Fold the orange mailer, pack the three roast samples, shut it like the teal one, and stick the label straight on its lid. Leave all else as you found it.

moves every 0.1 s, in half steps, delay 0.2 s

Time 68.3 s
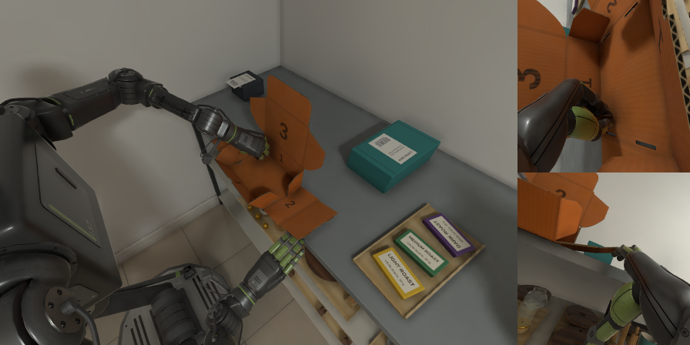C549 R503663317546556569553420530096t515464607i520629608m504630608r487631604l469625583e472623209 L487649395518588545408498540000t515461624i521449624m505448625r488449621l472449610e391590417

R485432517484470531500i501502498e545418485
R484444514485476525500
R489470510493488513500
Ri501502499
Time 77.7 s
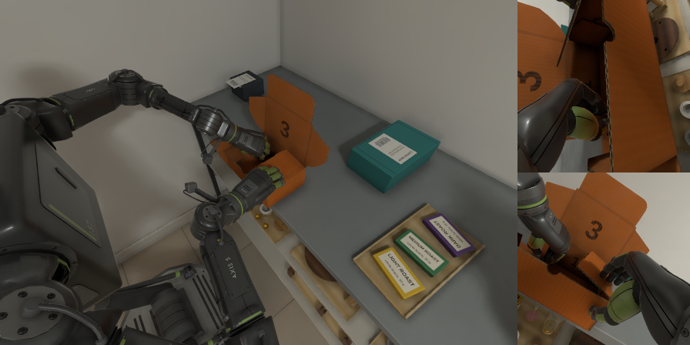C549 R495633349532583545560445559051t515513625i521579625m503580625r488581621l472583609e494621242 L488649396519588544408500539000t514460624i520448624m503449625r487449621l472449609e391591417

Ri500502500
R502508501i500503500
Ri500503500
R502508501497500503500t500504500i500498500m500496501r500496500l500496500
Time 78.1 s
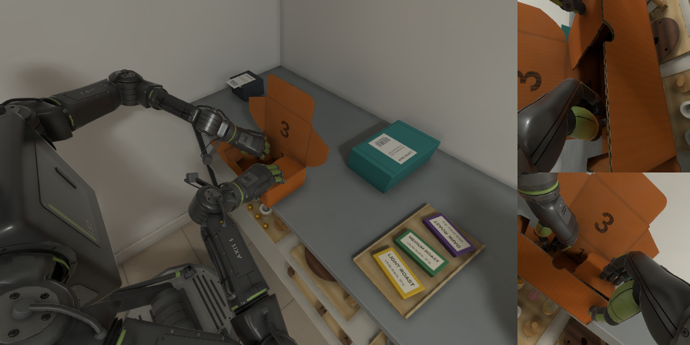C549 R495634350531589533560455566051t515513625i521577625m504582625r488581621l472583609e496618250 L488649396519588544408500539000t514460624i520448624m503449625r487449621l472449609e391591417

R505504503484490512500
R509500505469478523500e530450510
R511498505462474527500t500500499m500496501e535438516
R509500505461474529500t500508499i500496500m500499501r500496500l500496500
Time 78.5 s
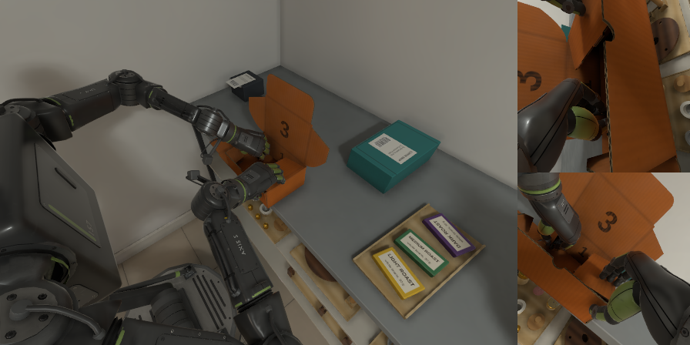C549 R495634350525593528558463572048t515516625i521577625m504580625r488578621l472579609e498616250 L488649396519587544408500539000t514460624i520448624m503449625r487449621l472449609e391591417

R509500506459474529500t501517497i500492499m501498500
R506500508457476528500t501523496i500490498m501497500
R504502507456480526500t500513498i500495499m501498500
R504502507455480523500i500497500m500496501l500499500
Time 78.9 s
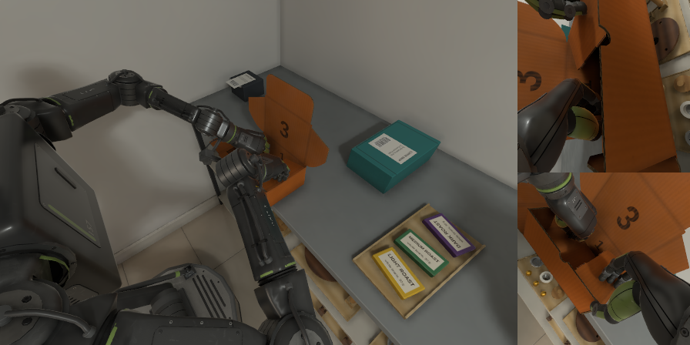C549 R496632350504600502547496588035t516524623i521571625m504578624r487573621l472575609e504603256 L488649396519587545408501539000t514460624i520448624m503449625r487449621l472449609e391591417

R502502507463472515500t498486502i500509501m500499501r500505501l500504500
R501504502477464508500i500509501m500500502r500507501l500504500
R504506501488464505500r500508501
R504506499493480502500m500503502r500507501
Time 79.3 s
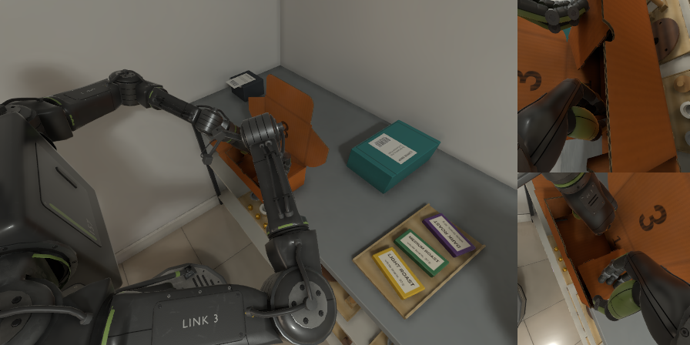C549 R497630351494596474528527592031t515526623i521571625m504574624r487572621l472577609e506595268 L488649396519588544408501539000t514460624i520448624m503449625r487449621l472449609e391591417

R502506499498494501500m500505502
Rr500506501
Rm500506502
R500500500500500500500m500507502r500505502 L500500500500500500500
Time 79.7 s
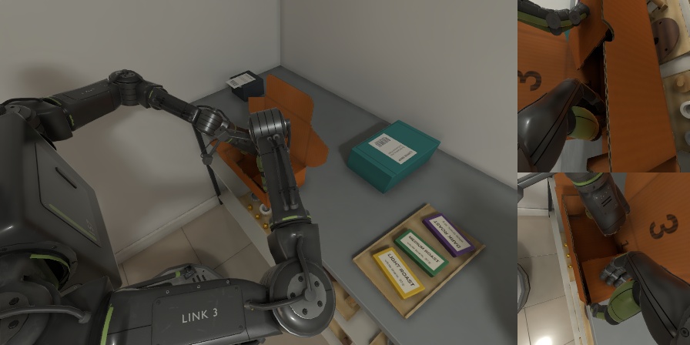C549 R497630351496595470515530594041t514518624i521576625m504573625r488576621l472579609e506594271 L488649396519588544408501539000t514460624i520448624m503449625r487449621l472449609e391591417

Rm500507502
hold
Rm500505501r500501500
Rm500504501
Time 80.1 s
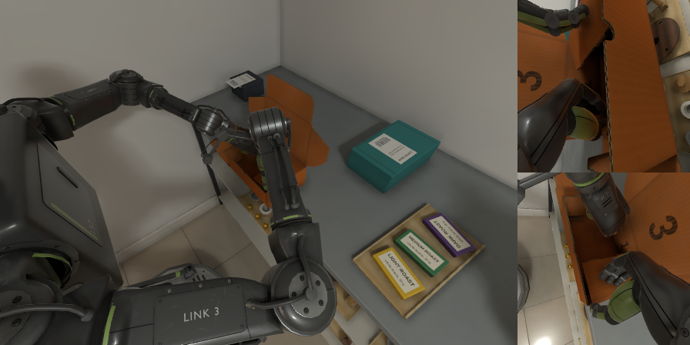C549 R497630351497595470514530594043t514518624i521576625m504576626r488579622l472579609e506594270 L488649396519588544408501539000t515460624i521448624m503449625r487449621l472449609e390591417

R501504498498494501500r500499500 L497504497
R506510500496462501500r500498499 L493516496499500504500
R510516501494432500500r500497499 L489528495498500506500
R510514501494432500500 L488530497498498506500
R508510502496442501500m500504501
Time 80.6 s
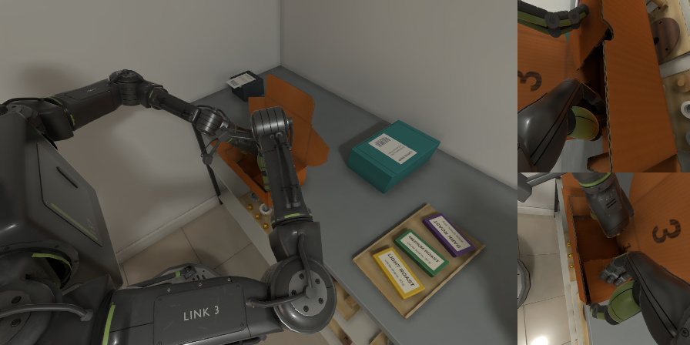C549 R498630351500595469502531595043t514518624i521576625m504577626r488579622l472579609e506594271 L488649396519587544408500539000t515460624i521448624m503449625r487449621l472449609e390591417

R508510500501450502500
R509514498509458506500
R509524496523468514500
R508530494530476520500
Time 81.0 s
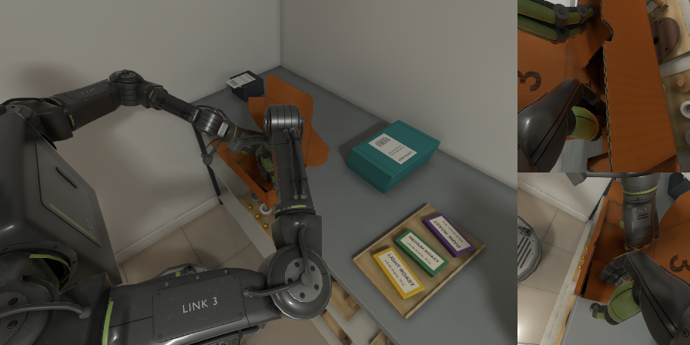C549 R500631352514594470459533585043t514518624i521576625m504576625r488577621l472579609e505593275 L488649396519588544408500539000t515460624i520448624m503449625r487449621l472449609e391591417

R508522494519488513500
R505510495
L488528497498500506500
Rm500499500
